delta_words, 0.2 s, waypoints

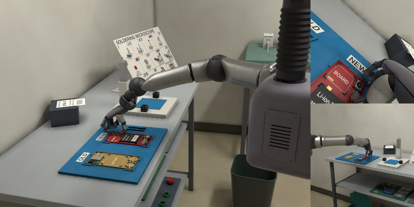R -173 573 1143, 0 98 -21, -96 5 28, 21, tips 14 16 91, 14 63 92, 5 36 59, -8 34 53. Camera 586, -1 37 93, 100 4 0

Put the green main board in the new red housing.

R right 0 open 2t500499499i500501500m500500503r500500502
